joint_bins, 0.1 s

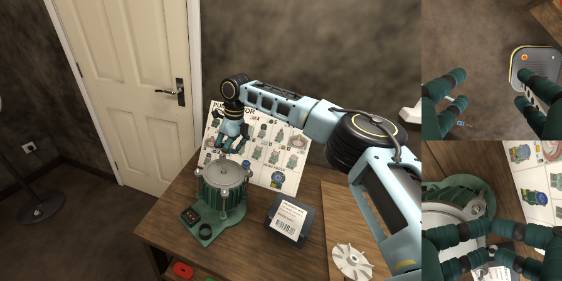R joints 100 32 -95 61 98 -94 92, 593 -237 192, -1 0 -100, 45 -89 0, 0, tips 18 -7 108, 19 7 108, -19 10 109, -19 -10 109. L joints 129 102 -101 128 -79 116 -60, 303 400 241, 0 0 -100, 0 -100 0, 56, tips 19 36 131, 19 -36 131, -19 -37 131, -19 36 131. Torso joints 619. Base. Head -17 34. Camera 138 -25 577, 79 -24 -57, -29 -96 0

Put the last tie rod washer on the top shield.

127 121 128 119 128 128 135 0 128 128 128 128 128 128 128 128 128 128 128 128 128 128 128 128 128 128 128 128 128 128 128 128 128 128 128 128 128 128 128 128 128 128 128 128 128 128
